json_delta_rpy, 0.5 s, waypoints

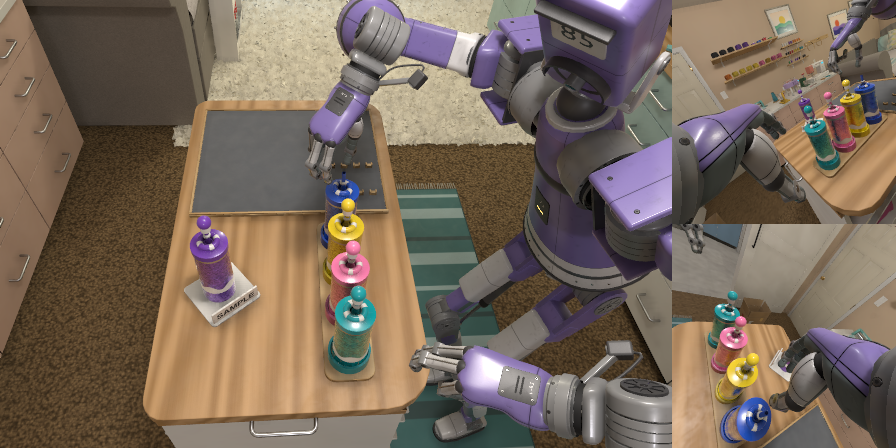R 448 -67 251, 1 0 -100, 83 56 0, 43, tips 15 18 125, 24 76 126, 6 76 126, -10 40 66. L 381 321 224, 21 -36 -91, -80 47 -38, 85, tips 15 4 124, 24 -97 125, 7 -97 125, -10 -40 66. Base. Camera 622 542 849, -18 -62 -76, -97 23 5

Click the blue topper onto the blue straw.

{"right": {"position": {"x": -11.3, "y": -181.8, "z": -54.4}, "rotation": {"roll": 0.1, "pitch": 0.3, "yaw": -5.1}, "thumb": {"thumb_x": 0.1, "thumb_y": 0.1, "thumb_z": 0.0}, "index": {"index_x": -0.7, "index_y": 0.7, "index_z": -0.1}, "middle": {"middle_x": 0.0, "middle_y": 0.4, "middle_z": 0.0}, "ring": {"ring_x": 0.0, "ring_y": 0.0, "ring_z": 0.2}}, "left": {"position": {"x": 0.1, "y": 0.6, "z": -0.3}, "thumb": {"thumb_x": 0.1, "thumb_y": -0.1, "thumb_z": 0.0}, "index": {"index_x": 0.0, "index_y": -0.2, "index_z": 0.0}, "middle": {"middle_x": 0.0, "middle_y": 0.1, "middle_z": 0.0}, "ring": {"ring_x": 0.0, "ring_y": 0.0, "ring_z": 0.1}}, "base": {"forward": 0.0, "left": -0.2, "turn_left": 0.0}}
